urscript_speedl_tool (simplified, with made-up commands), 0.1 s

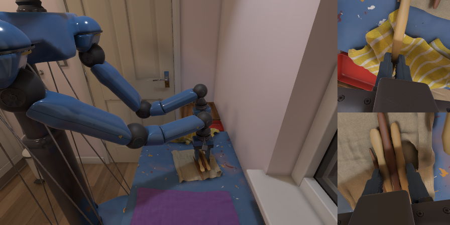R 139 645 679, 0 100 -1, 100 0 10, 43. L 171 578 863, 10 99 1, -99 10 -11, 11. Base. Camera 1504, -2 48 87, 100 5 0

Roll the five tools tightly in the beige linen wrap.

right: speedl(in_tool([-0.007, 0.017, 0.025, -0.03, -0.01, -0.06]), a=5)
right: rq_move(144)
left: speedl(in_tool([0.000, 0.000, 0.000, 0.00, 0.00, 0.00]), a=5)
left: rq_move(234)
set_base([0.000, 0.000, 0.00])
